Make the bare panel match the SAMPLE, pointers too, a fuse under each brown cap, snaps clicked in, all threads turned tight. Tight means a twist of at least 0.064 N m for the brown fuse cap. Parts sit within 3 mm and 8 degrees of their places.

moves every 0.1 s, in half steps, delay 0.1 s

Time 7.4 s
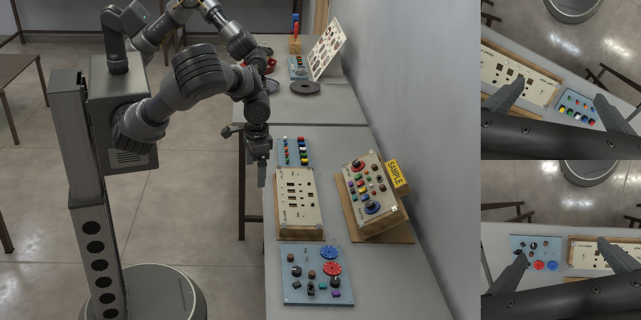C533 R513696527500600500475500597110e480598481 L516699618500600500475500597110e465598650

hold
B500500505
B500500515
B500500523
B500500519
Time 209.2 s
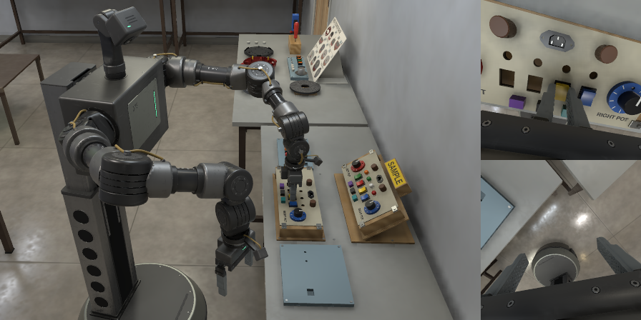C533 R499728456500600500446500416110e444639440 L549757579501600500498500400018e521664627

L500498500
L500496500
hold
hold
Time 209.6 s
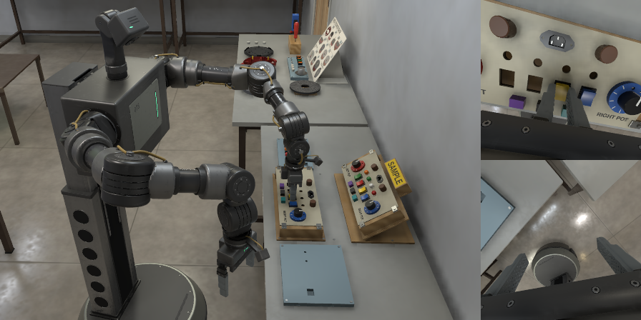C533 R500728455500600500446500416110e444639440 L549757579500600500498500400018e521664628

L498498501
hold
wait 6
L498500501500500500510
L498500501500500500508
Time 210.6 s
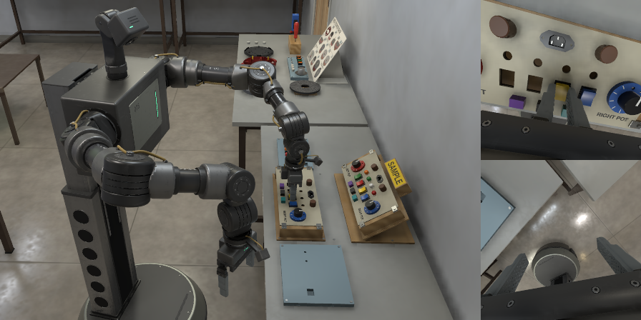C533 R500728455500600500446500416110e444639440 L549757579501600500498500400018e521664628

hold
hold
L500496500
L502486499
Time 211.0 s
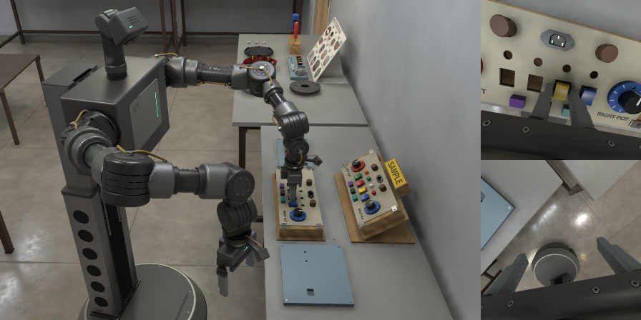C533 R500728455500600500446500416110e444639440 L549757579501600500498500400026e521664628

L501474502
L501466508
L502464518
L508474540
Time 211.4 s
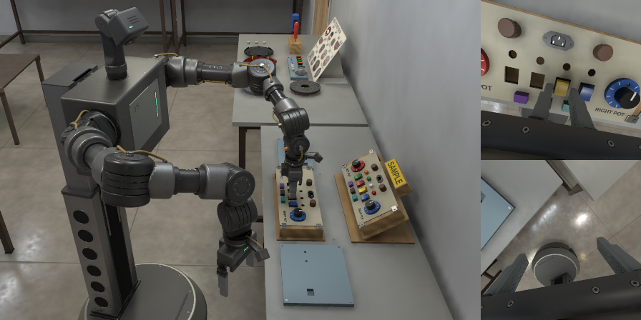C533 R500728455500600500446500416110e444639440 L549753580501600500498500400026e521661630

L512488566501500502504
L518498594
L521500616
L522500628
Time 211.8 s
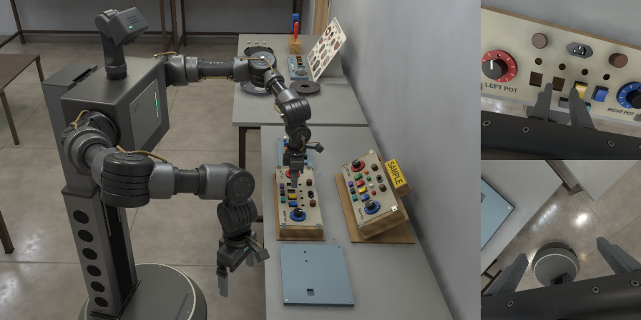C533 R500728455500600500446500416110e444639440 L551749591500600500498500400030e522658640

L523500637
L522500639
L522500639e479490599
L523500638e477488587
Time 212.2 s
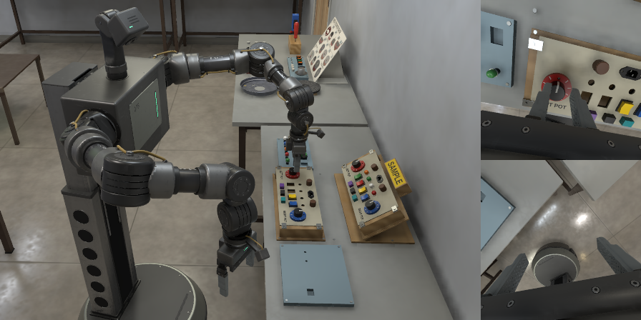C533 R500728455500600500446500416110e444639440 L556749617500600500498500400030e521658662

L523500638
L523500638
L524500640
L525500638
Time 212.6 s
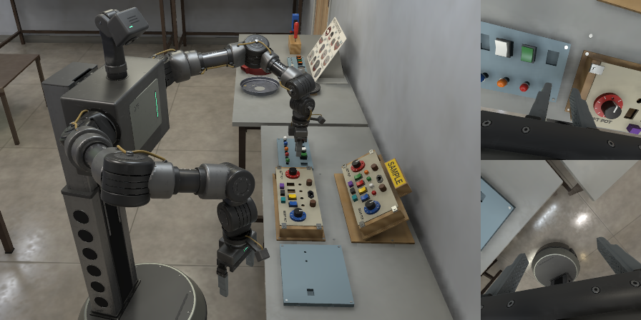C533 R500728455500600500446500416110e444639440 L561749645500600500498500400030e516656679

L523500638
L524500634
L521500627
L519504610
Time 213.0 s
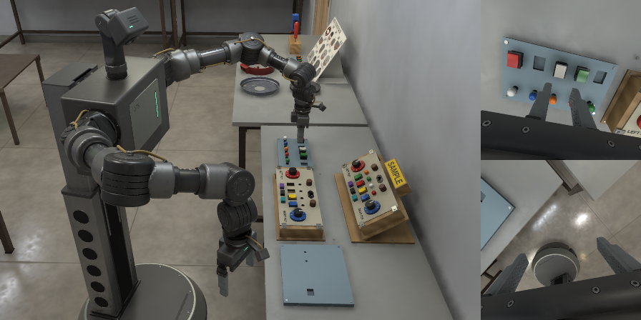C533 R500728455500600500446500416110e444639440 L566749672500600500498500400030e511657689

L516512588
L511526558
L507538536
L504536516
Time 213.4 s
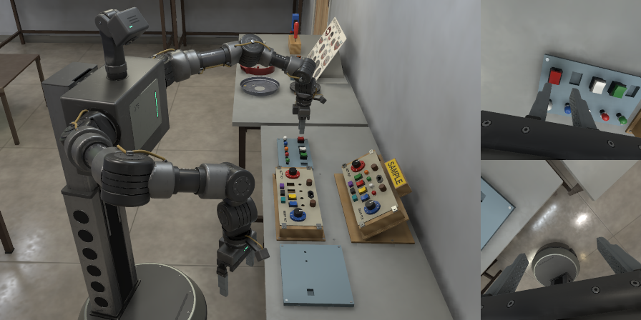C533 R500728455500600500446500416110e444639440 L569752691500600500498500400030e511660689

L500526506
L500512500
hold
hold
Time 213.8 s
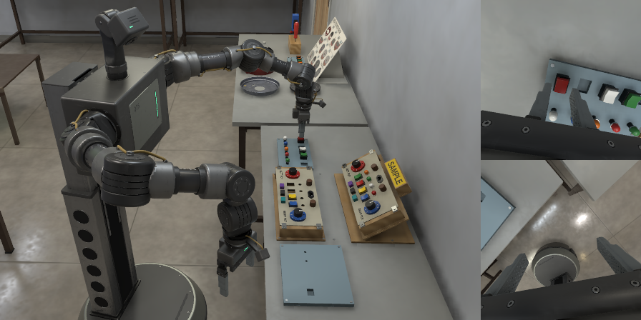C533 R500728455500600500446500416110e444639440 L570757693500600500498500400030e512664688

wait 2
L500504500
L500510500
L499518498
L499522498
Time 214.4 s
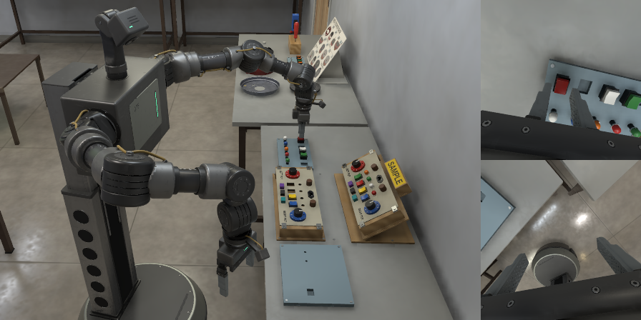C533 R500728455500600500446500416110e444639440 L570758693500600500498500400030e512665688

L500520500
L500514500
hold
hold
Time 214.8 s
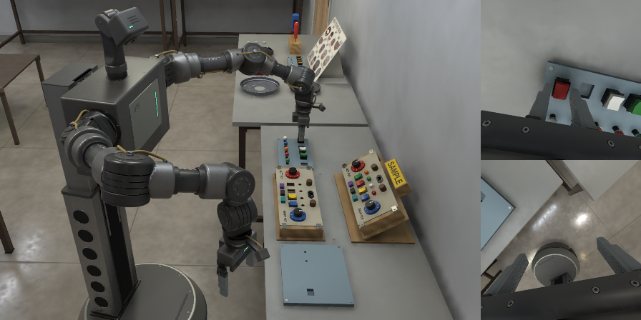C533 R500728455500600500446500416110e444639440 L570762693500600500498500400030e512668687

hold
L500500500500500500470
hold
hold
hold
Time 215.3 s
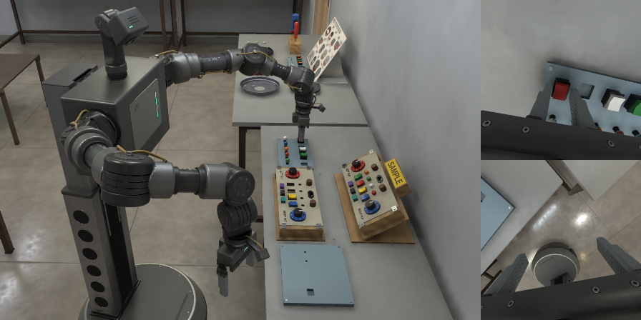C533 R500728455500600500446500416110e444639440 L570762692500600500498500400022e512668687

hold
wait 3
L498488501
L498472501
L500446500
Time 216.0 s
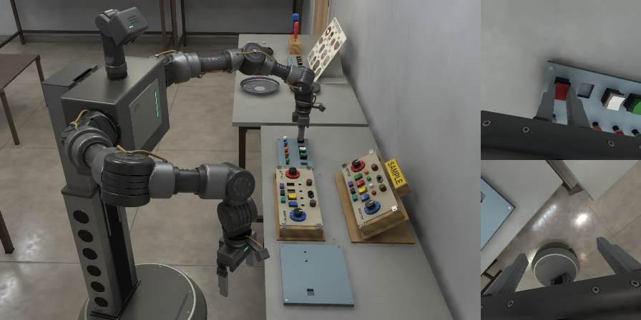C533 R500728455500600500446500416110e444639440 L570761693500600500498500400018e512667687

L500428494
L495420476
L490428455
L485452425
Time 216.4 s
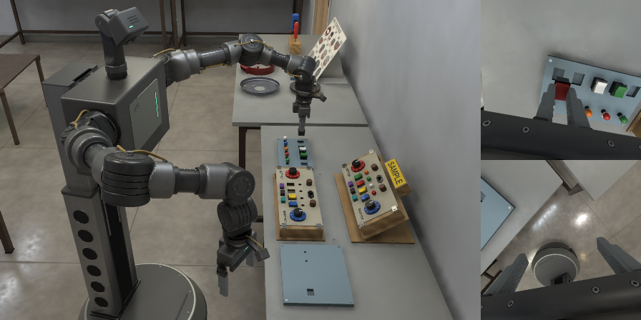C533 R500728455500600500446500416110e444639440 L569747690500600500498500400018e511659690

L480476401
L478492376
L474498360
L471500353
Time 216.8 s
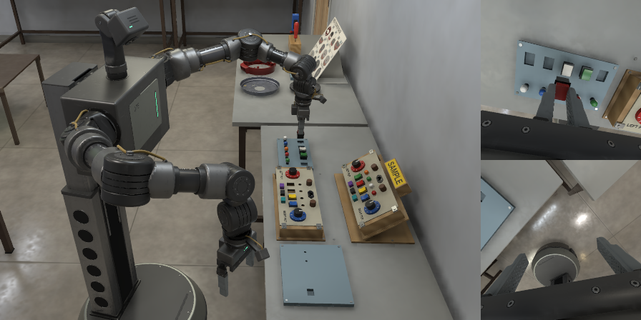C533 R500728456500600500446500416110e444639440 L565743669500600500498500400018e510654690

L470500351e525492446
L470498351e528486432
L471498353e528484421
L471500353
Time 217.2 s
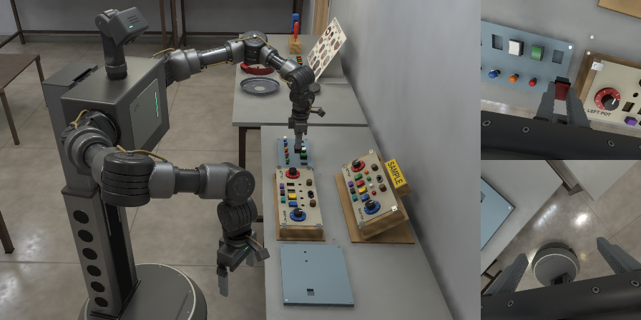C533 R500728455500600500446500416110e444639440 L559743640500600500498500400018e515653679

L471500353
L472500355e522498398
L473500357e517488389
L476500372e510488394
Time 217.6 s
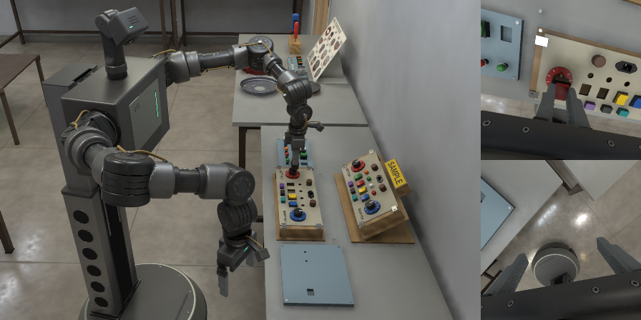C533 R500728455500600500446500416110e444639440 L553743611500600500498500400018e520652661

L479504392
L484518423
L489530448
L495532476
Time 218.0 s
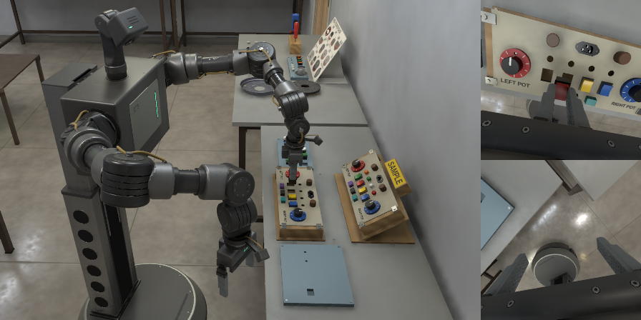C533 R500728455500600500446500416110e444639440 L550745592500600500498500400018e522652642

L499526492
L500514500
hold
hold
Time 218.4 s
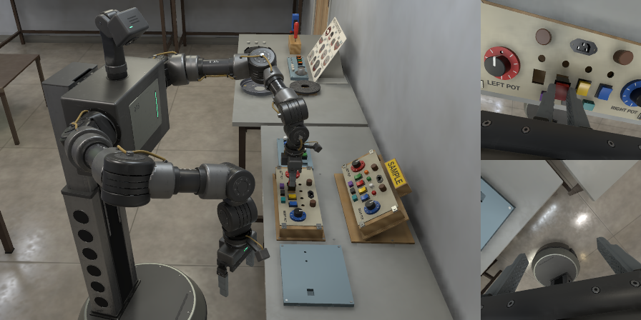C533 R500728455500600500446500416110e444639440 L549749590500600500498500400018e522656639

L500500500
hold
L500502500
L500504500
L500508500
L500508500
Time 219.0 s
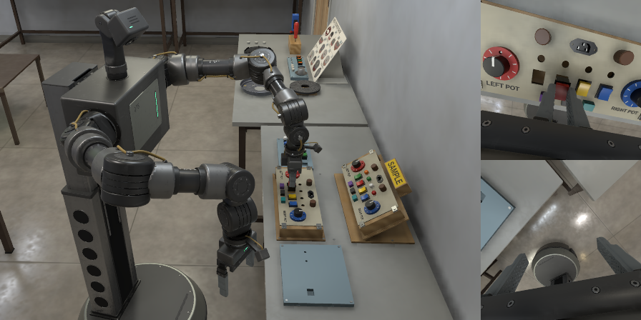C533 R500728455500600500446500416110e444639440 L549750590500600500498500400018e522656638

L500508500
L500508500
L498510501
L498510501
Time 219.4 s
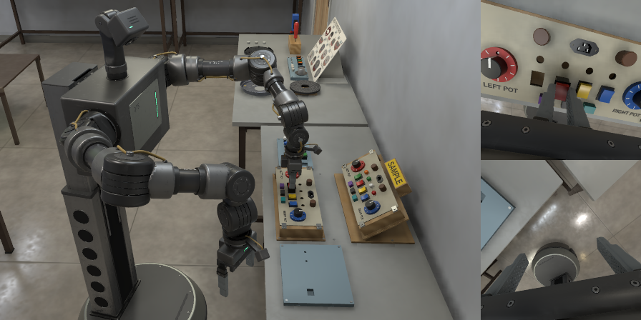C533 R500728455500600500446500416110e444639440 L549752590500600500498500400018e522657638

L500512500
L500512500
L500512500
L498512501
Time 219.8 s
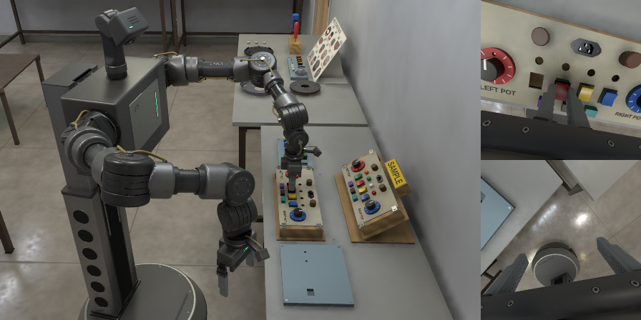C533 R500728455500600500446500416110e444639440 L549754590500600500498500400018e522659638

L500512500
L500508500
L500506500
hold
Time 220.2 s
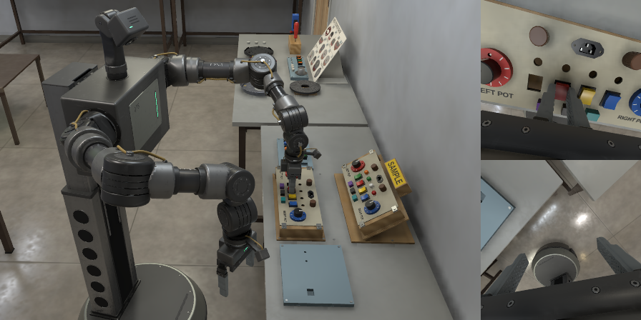C533 R500728455500600500446500416110e444639440 L549756590500600500498500400018e522660638

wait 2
L500510500
L500518500
L500526500
L500532500
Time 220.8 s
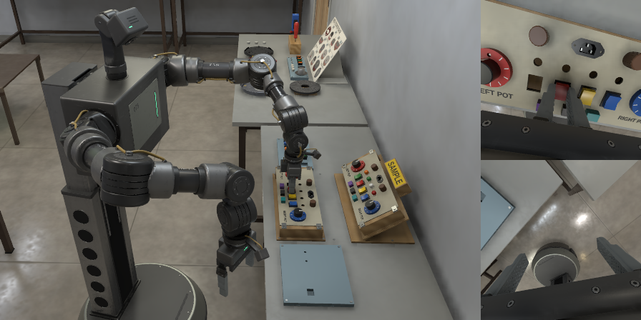C533 R500728455500600500446500416110e444639440 L549756590500600500498500400018e522661637

L500534500
hold
L498528501
L498520501
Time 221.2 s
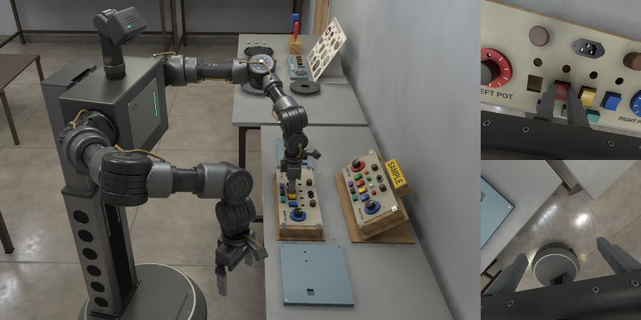C533 R499728456500600500446500416110e444639440 L549757590500600500498500400018e522661637

L498508501
L498498501
L500496500
hold
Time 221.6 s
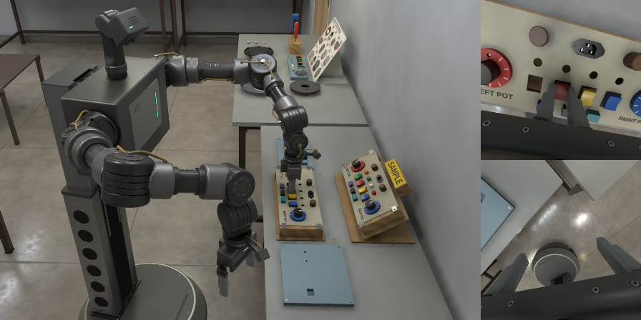C533 R500728455500600500446500416110e444639440 L549757590500600500498500400018e522661638

hold
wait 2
L500500500
hold
hold
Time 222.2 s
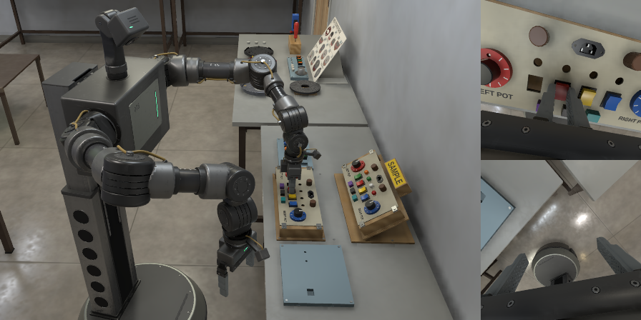C533 R500728455500600500446500416110e444639440 L549757590500600500498500400018e522661638

hold
L500500500500500500510
L500500500500500500508
hold
hold
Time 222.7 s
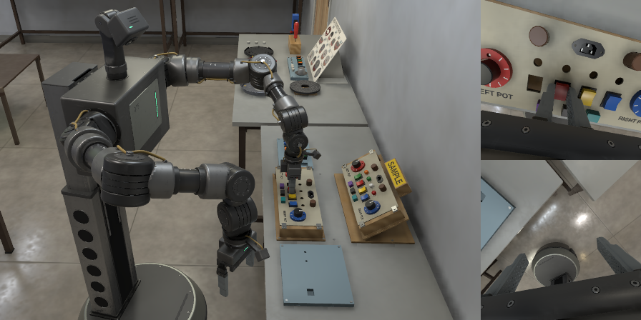C533 R500728455500600500446500416110e444639440 L549757590500600500498500400027e522661638

L498496501
L498484501
L499472503
L501464508
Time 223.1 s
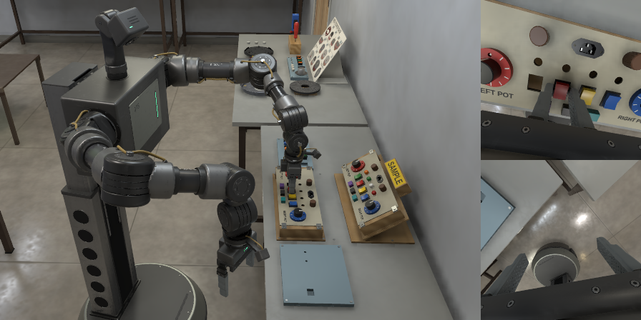C533 R500728455500600500446500416110e444639440 L549756590500600500498500400026e522660638

L506464521
L512478543
L519492568
L526498595
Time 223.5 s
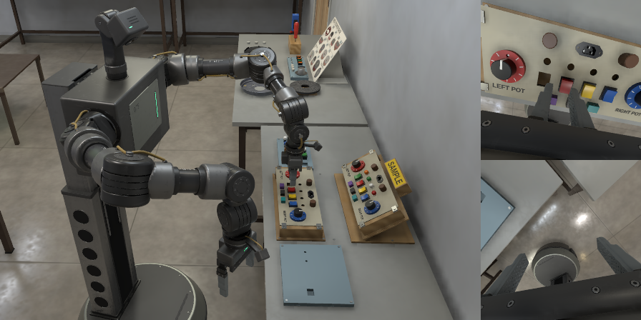C533 R500728455500600500446500416110e444639440 L550749593500600500498500400026e522656642

L532500614
L534500626
L534500632
L537500635e482492583
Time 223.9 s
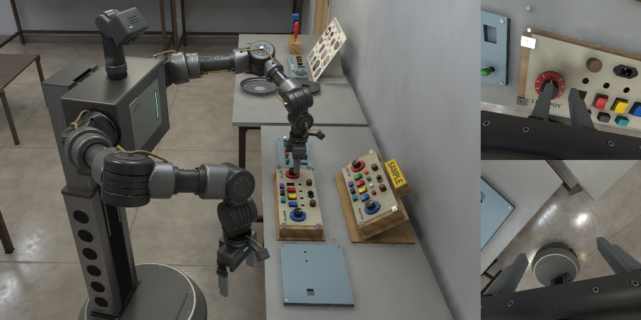C533 R500728455500600500446500416110e444639440 L556749614500600500498500400026e521655658

L537500634e481494571
L535500628e482494560
L534502620
L529506600
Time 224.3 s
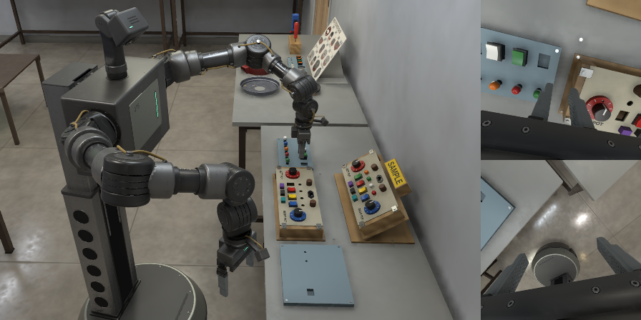C533 R500728455500600500446500416110e444639440 L564749641500600500498500400026e518654673

L523514579
L513530553e496532518
L507538531
L503534514
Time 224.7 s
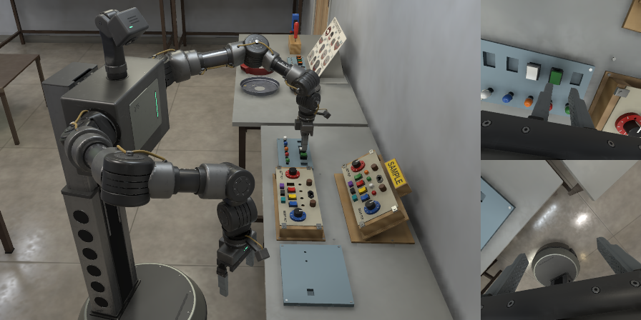C533 R500728455500600500446500416110e444639440 L568752657500600500498500400026e516657678

L503520503
L500510500
hold
hold
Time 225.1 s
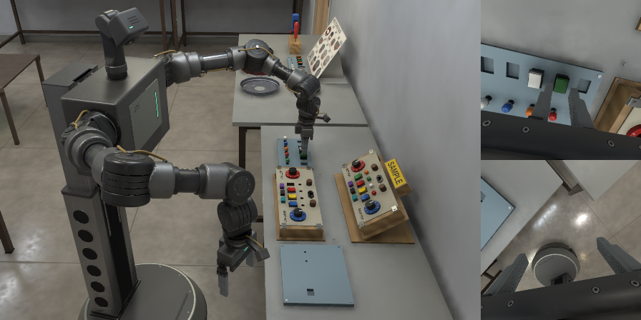C533 R500728455500600500446500416110e444639440 L569757659500600500498500400026e516661678

hold
L500504500
L500510500
L500518500
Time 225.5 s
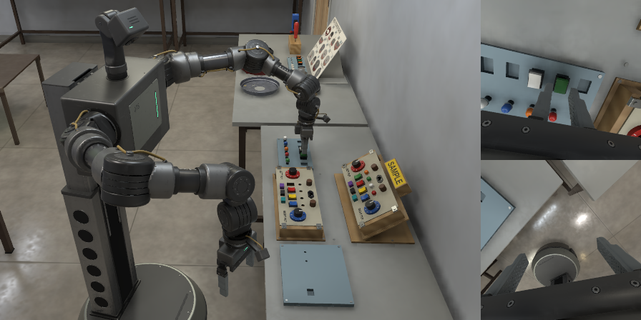C533 R500728455500600500446500416110e444639440 L569758659500600500498500400026e516661678

L500522500
L500520500
L500514500
L500506500
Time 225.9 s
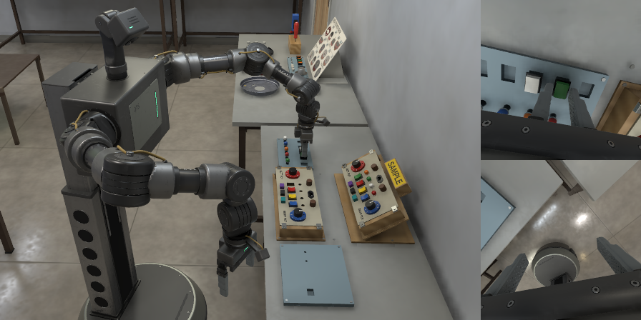C533 R500728455500600500446500416110e444639440 L569762659500600500498500400026e517664677

hold
hold
L500500500500500500474
hold
hold
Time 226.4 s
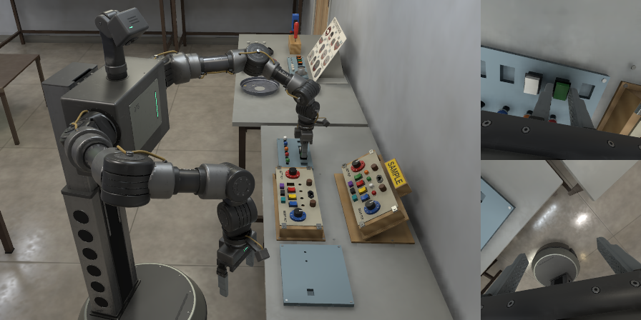C533 R500728455500600500446500416110e444639440 L569762659500600500498500400019e517664677

hold
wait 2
L497488499
L497472499
L499446498
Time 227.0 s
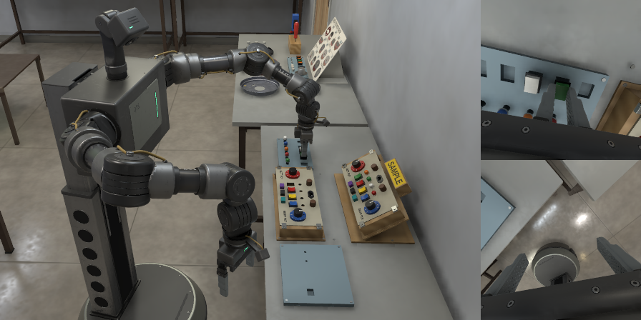C533 R500728455500600500446500416110e444639440 L569761659500600500498500400018e517664677

L498426494
L492420477
L486428456
L477452425
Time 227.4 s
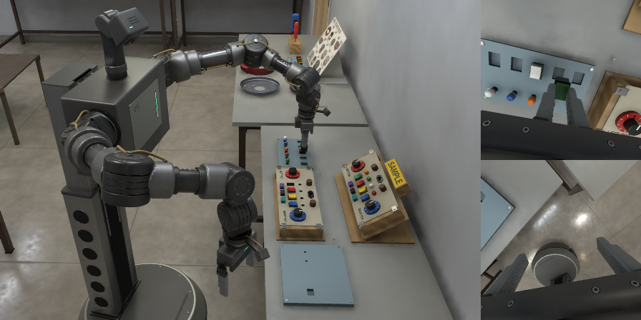C533 R500728455500600500446500416110e444639440 L568747656501600500498500400018e515656680

L469476399
L461494376
L456498365
L454500359e520500428
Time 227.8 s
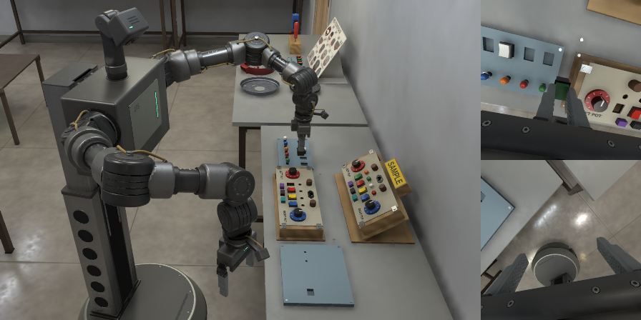C533 R500728455500600500446500416110e444639440 L561743636500600500498500400018e517652674

L454500359e519494418
L457502373e516490415
L464504392e510490424
L475516422e507498438
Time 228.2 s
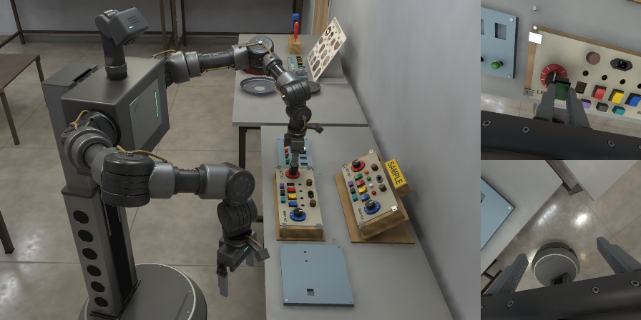C533 R500728455500600500446500416110e444639440 L553743609500600500498500400018e521652658

L483530449e506514457
L491534476
L497528492
L500516500
